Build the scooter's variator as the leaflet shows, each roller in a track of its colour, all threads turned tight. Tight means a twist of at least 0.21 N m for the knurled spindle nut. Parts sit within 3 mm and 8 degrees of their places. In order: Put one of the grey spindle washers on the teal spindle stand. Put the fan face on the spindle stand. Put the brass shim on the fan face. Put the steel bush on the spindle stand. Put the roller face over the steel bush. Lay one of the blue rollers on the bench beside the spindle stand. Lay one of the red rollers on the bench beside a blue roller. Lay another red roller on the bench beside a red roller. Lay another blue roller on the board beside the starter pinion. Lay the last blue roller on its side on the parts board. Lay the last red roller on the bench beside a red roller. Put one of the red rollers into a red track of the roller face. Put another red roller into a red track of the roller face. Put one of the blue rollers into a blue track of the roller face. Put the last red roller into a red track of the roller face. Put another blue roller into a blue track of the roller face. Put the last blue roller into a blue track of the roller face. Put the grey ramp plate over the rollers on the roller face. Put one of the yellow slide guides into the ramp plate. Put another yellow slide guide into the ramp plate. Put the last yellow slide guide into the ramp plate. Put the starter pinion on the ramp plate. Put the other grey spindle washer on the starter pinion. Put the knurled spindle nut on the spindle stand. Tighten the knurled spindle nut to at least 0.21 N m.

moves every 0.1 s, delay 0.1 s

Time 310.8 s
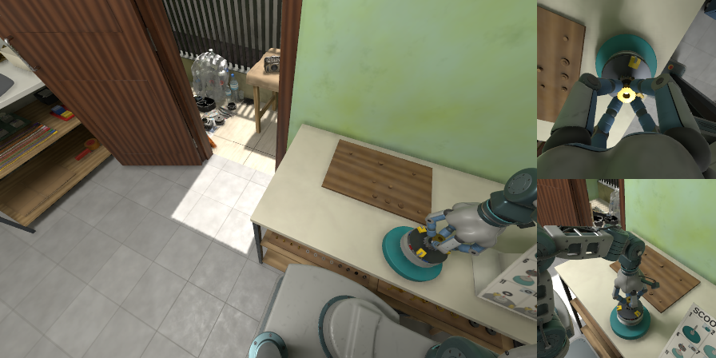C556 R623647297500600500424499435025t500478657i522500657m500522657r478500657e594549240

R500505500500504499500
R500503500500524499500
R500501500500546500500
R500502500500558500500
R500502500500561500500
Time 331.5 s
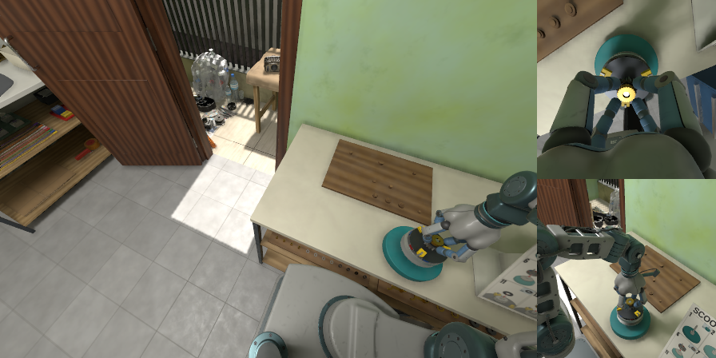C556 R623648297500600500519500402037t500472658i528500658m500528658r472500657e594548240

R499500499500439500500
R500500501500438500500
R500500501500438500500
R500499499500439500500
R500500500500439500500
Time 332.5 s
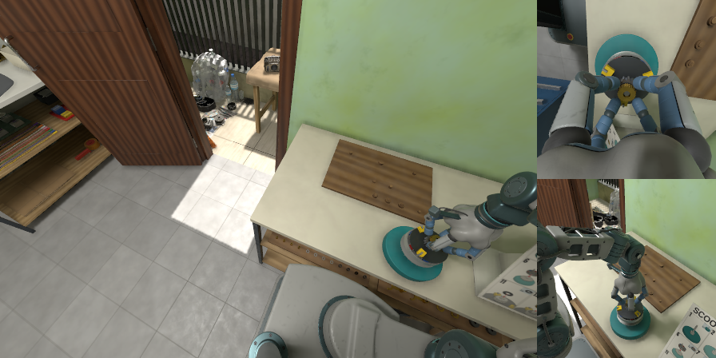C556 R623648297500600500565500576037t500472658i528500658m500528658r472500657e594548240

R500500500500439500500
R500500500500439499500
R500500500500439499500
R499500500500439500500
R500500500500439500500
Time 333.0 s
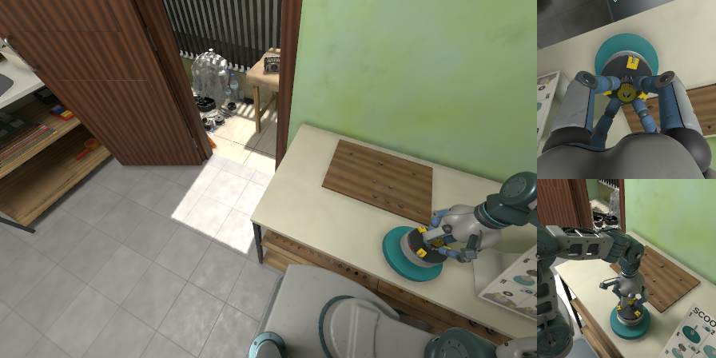C556 R623648297500600500461500592037t500472658i528500658m500528658r472500657e594548240

R500500500500438500500e501503499
R500500500499438500500
R500499499500439500500
R500500501500439500500
R500500500500439500500
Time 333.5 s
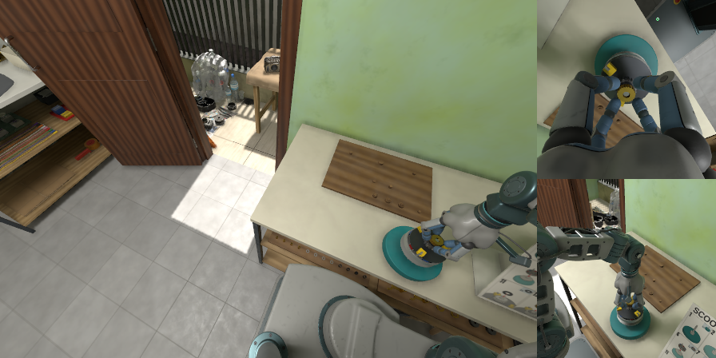C556 R623648297500600500400500505037t500472658i528500658m500528658r472500657e594549240

R500500500500439500500
R500500500501439500500
R500500500501452500500
R500499500500476499500
R500500500500493499500
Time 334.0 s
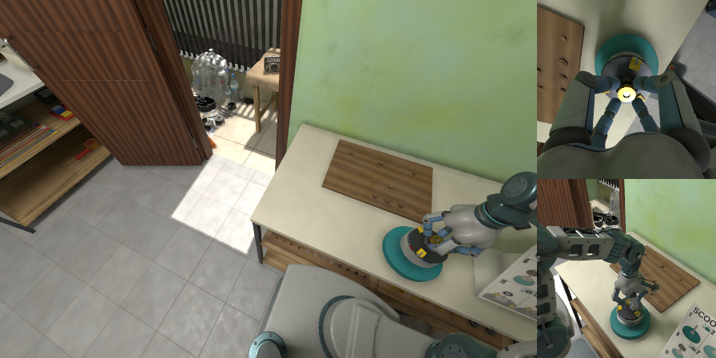C556 R623648297500600500432500427037t500472658i528500658m500528658r472500657e594549240

hold
hold
hold
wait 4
Rt500505500i494500500m500495500r504500500
hold
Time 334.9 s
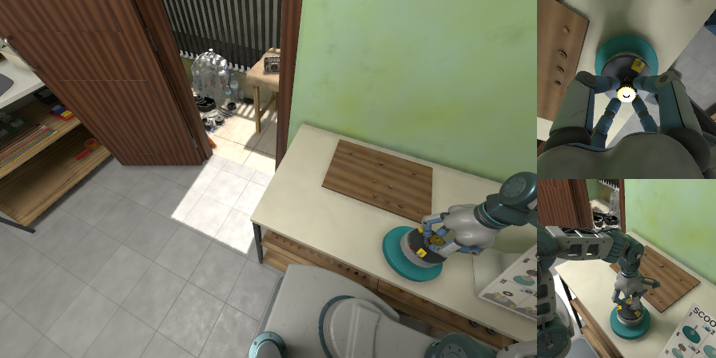C556 R623648297500600500433500426035t500473658i527500658m500527658r473500657e594549240

Rt500505500i494500500m500495500r504500500
Rt500506500i494500500m500495500r505500500
Rt500502499i497500499m500498499r501500500
Rt500505497i491500496m500491496r508500497
Rt500510495i484500492m500484492r515500493
Rt500512494i481500490m500481490r518500491
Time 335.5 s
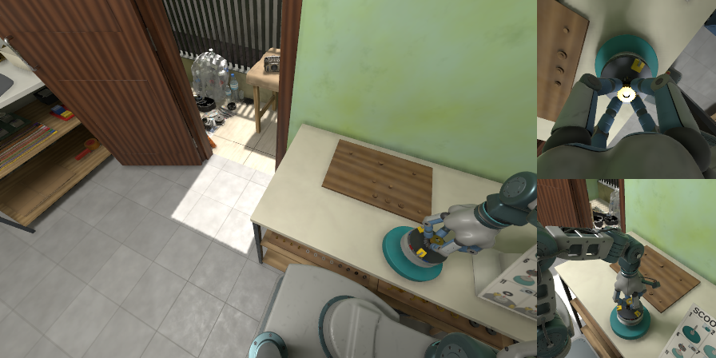C556 R623648297500600500433500426026t500478657i522500658m500523658r477500657e594549240

R499500500500513500500
R499501501500537500500m500482491
R500501501500555500500
R500500501500561500500
R500500501500561500500e501504499
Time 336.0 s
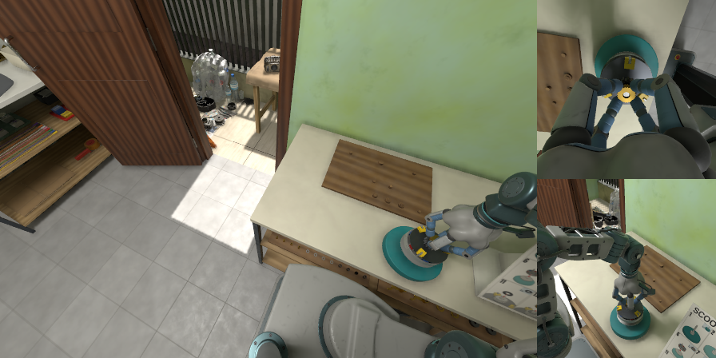C556 R623648297500600500401500485025t500479657i521500657m500522657r478500657e594548241

R500500501500561500500
R500500500501561500500
R500501501500562500500
R500500501500562500500
R500500501500561500500
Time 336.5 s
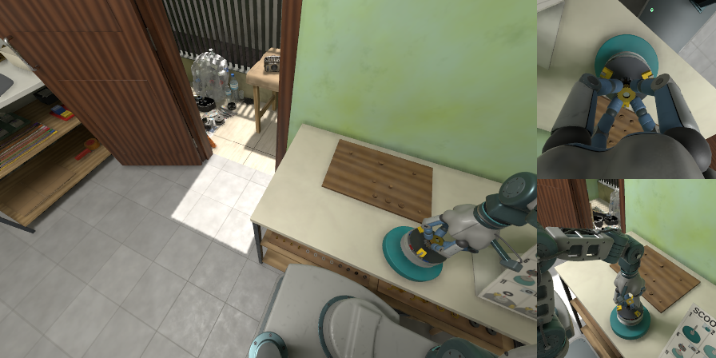C556 R623648297500600500443500582025t500478657i521500657m500522657r478500657e594549240

R500500501500561500500
R500500501500562500500
R501500501500562500500
R501500500500561500500
R500500500500561500500
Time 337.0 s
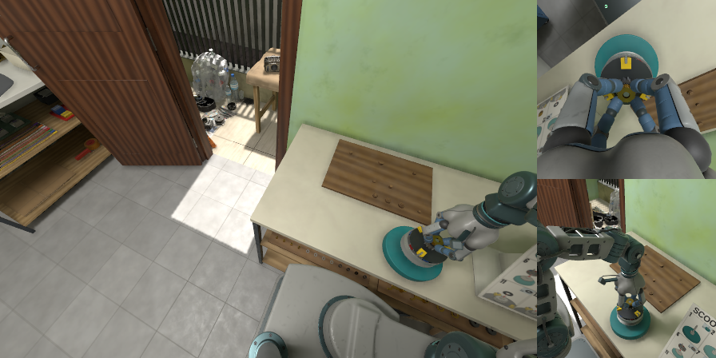C556 R623648297500600500539500592025t500478657i521500657m500522657r478500657e595549241

R500500500500562500500
R501500500500562500500
R500500500500561500500e500502498
R500500500500561499500
R500500500500561499500
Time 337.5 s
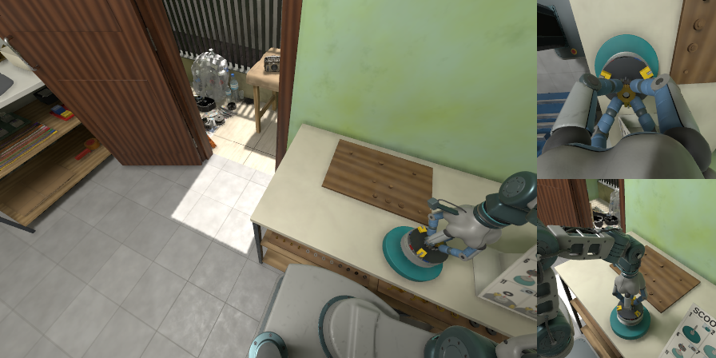C556 R623648298500600500600500494025t500478657i521500657m500522657r478500657e594549241

R500500500500562500500
R500500500501562500500
R500500500500561500500
R500500500500561500500
R500500500500561500500
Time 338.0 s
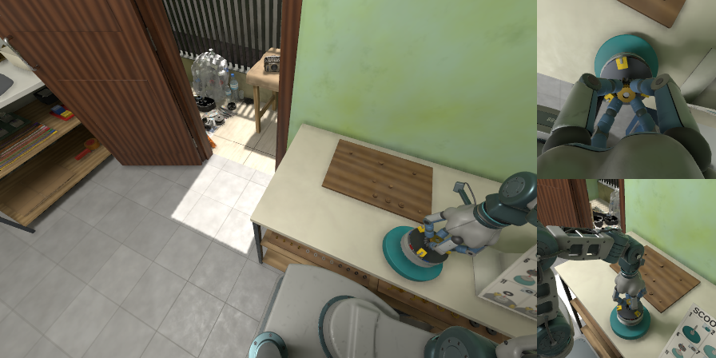C556 R623648297500600500538500408025t500479657i521500657m500522657r478500657e594548241

R500500500500562500500
R500500500500548500500e501502498
R499500500500524500500
hold
hold
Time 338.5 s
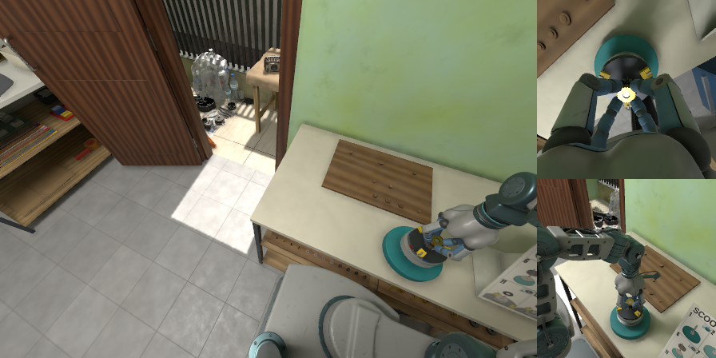C556 R623648298500600500473500404025t500478657i521500657m500522657r478500657e594549241

R499500500500500500500
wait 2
Rt500508497i486500493m500487494r513500494
Rt500503499i495500498m500495498r504500498
Rt500499500i501500500m500501500r499500500
Rt500497500i503500500m500503500r497500500
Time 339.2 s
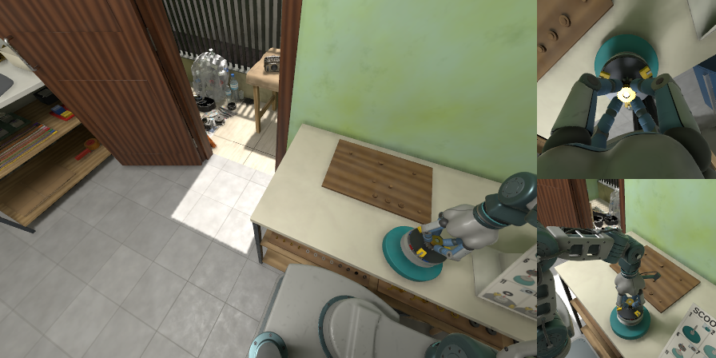C556 R623648297500600500473500404027t500477657i523500658m500523657r477500657e594549240

R500500500t500496500i504500500m500504500r496500500
hold
Ri503500500r499500500
Rt500499500r499500500
R500500500500496500500t500499500
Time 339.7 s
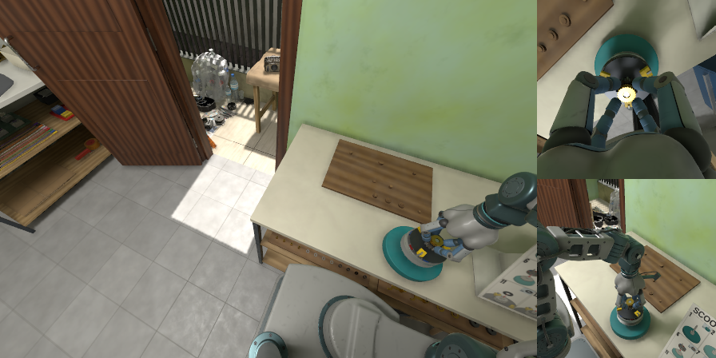C556 R623648297500600500474500404035t500473657i528500658m500527657r473500657e594549240

R500500500500475500500t500499500m500501500
R500500500500453500500
R500500500500443500500
R500500500500441500500
R500500500500440500500
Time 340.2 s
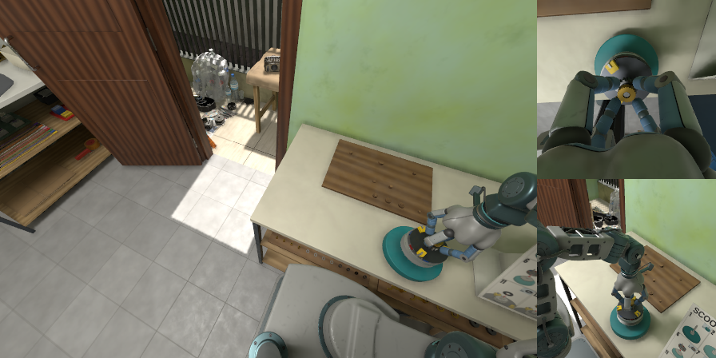C556 R623648297500600500548500412037t500472657i528500658m500528657r473500657e594549241

R500500500500439500500
R500500500500440500500
R500500500500440500500
R500500500500440500500
R500500500500440500500
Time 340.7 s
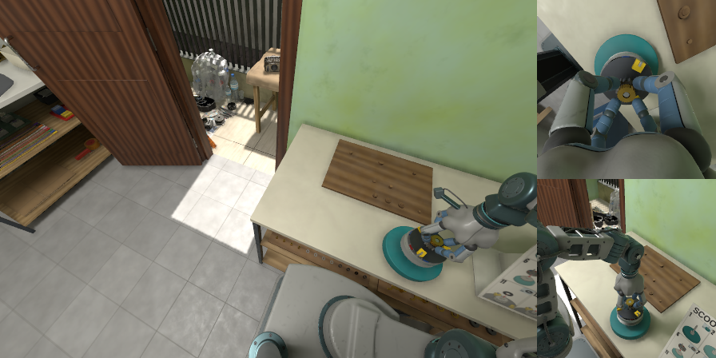C556 R623648297500600500600500503037t500472657i528500658m500528657r473500657e594548241

R500500500500440500500
R500500500500440500500
R500500500499440500500
R500499500499440500500
R500499501500440500500
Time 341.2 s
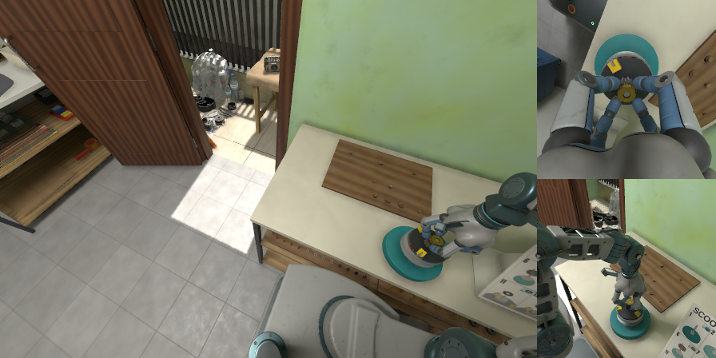C556 R623648297500600500543500590037t500472657i528500658m500528657r473500657e594548241

R500500500500440500500
R500501500500440500500
R500500500500440500500e500503497
R500500500500440500500
R499500499500440500500
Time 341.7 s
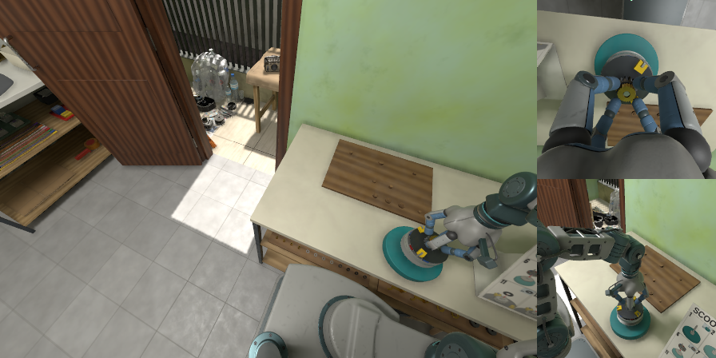C556 R623648297500600500439500579037t500472657i528500658m500528657r473500657e595549241

R500500501500440500500
R500500501500440500500
R500499500500440500500
R500500500500444500500
R500500500500464500500
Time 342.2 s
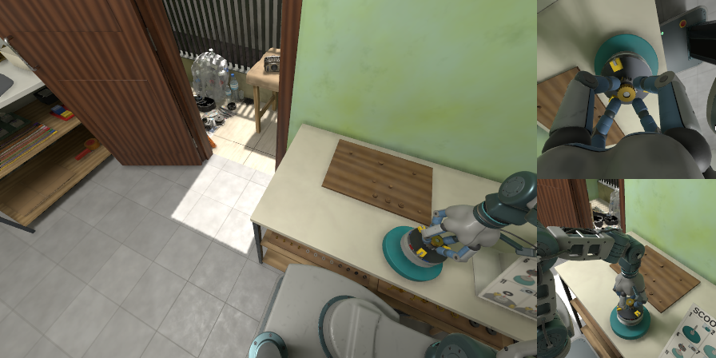C556 R623648297500600500403500477037t500472657i528500658m500528657r473500657e595549241

R500500500501486500500
hold
hold
Rt500504500i494500499m500495500r504500500
hold
Rt500504500i495500500m500495500r504500500
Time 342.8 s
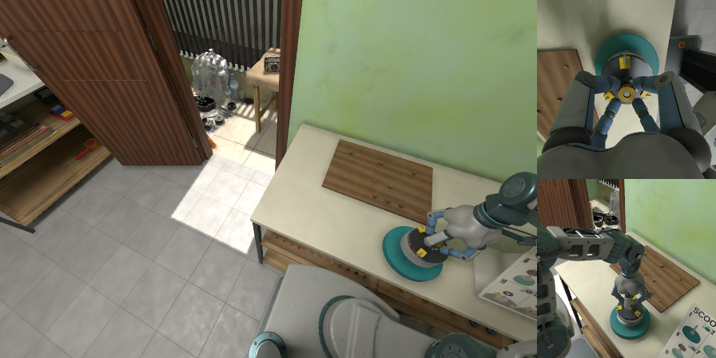C556 R623648297500600500404500472033t500474657i525500657m500526657r474500657e594549240

Rt500505500i501500500m500495500r504500500
R500500500t500499500i501500500m500499500r504500500
Rt500503498i493500497m500494497r505500498
Rt500512494i480500491m500481490r517500491
Rt500518491i473500486m500474485r524500486
R500500500500504500500t500516492i475500487m500475486r523500487
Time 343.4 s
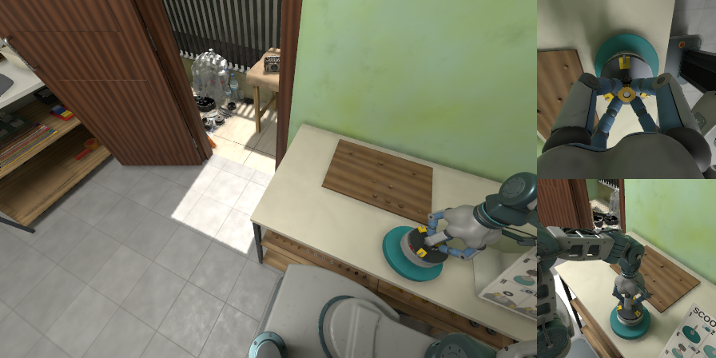C556 R623648297500600500404500472025t500478656i522500657m500522657r479500657e594549240

R500499500500523500500
R500499500500544500500t500515493m500476487
R500500500500554500500t500516492i474500486m500474486r524500486
R500499500499556500500t500518490i471500483m500471483r527500483
R500499500499557500500t500520489i468500481m500468481r530500481
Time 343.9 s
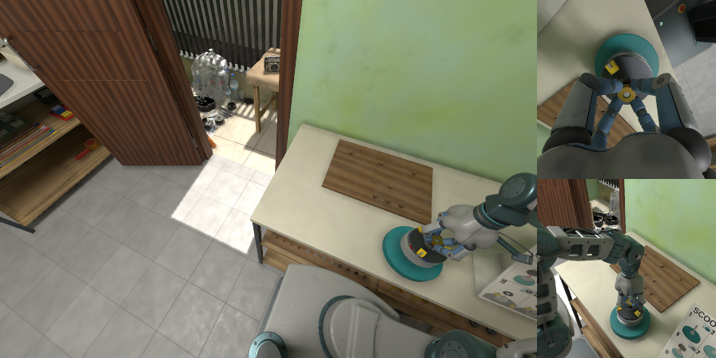C556 R623649297500600500415500552024t500479656i522500657m500521657r479500656e594549241

R500500500500557500500t500521488i467500479m500467479r532500479e500502498
R500499500500557500500r531500480
R500499500500557500500
R500499500500557500500
R500499500500557499500
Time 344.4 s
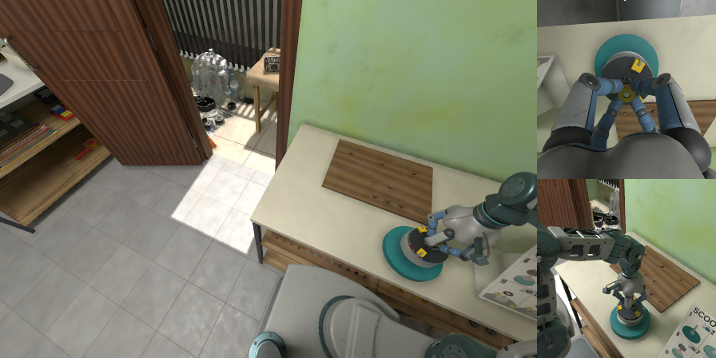C556 R623649297500600500492500600024t500479656i522500657m500521657r479500656e594549240

R500499500500557500500
R500499500500557500500
R500499500500557500500
R500499500500557500500
R500499500500556500500
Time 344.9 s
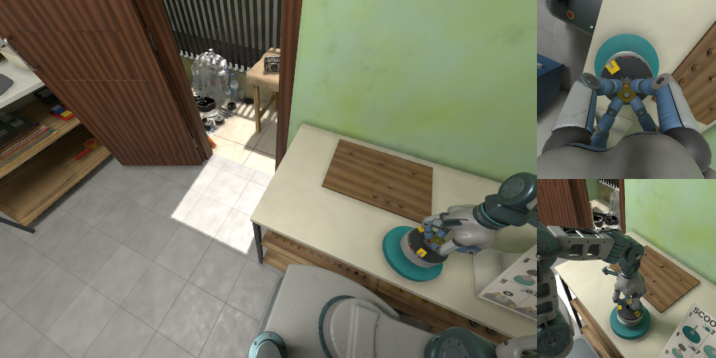C556 R623649297500600500587500549024t500479656i522500657m500521657r479500656e594548241

R500499500500557500500e501503499
R500499500500557500500t500516492i474500485m500474485r525500485
R500499500500557500500t500515493i475500486m499475486r524500486
R500500501500558500500t500517491i471500483m499471483r527500483
R500500500500558500500t500520490i469500481m499468481r531500481
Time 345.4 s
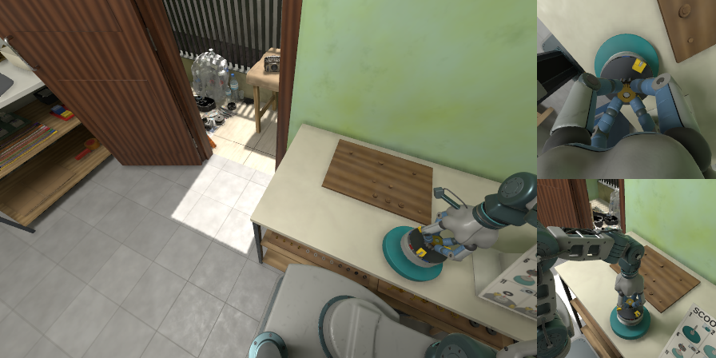C556 R623649297500600500592500461024t500479656i521500657m500522657r478500656e594549241

R500500500500558500500t500521489i468500480m499467479r533500479
R500500500500555500500m499467479
R500500500500536500500m499466478
R500500500500514500500t500515493i475500486m499473485r526500485
Rt500516492i474500485m499472484
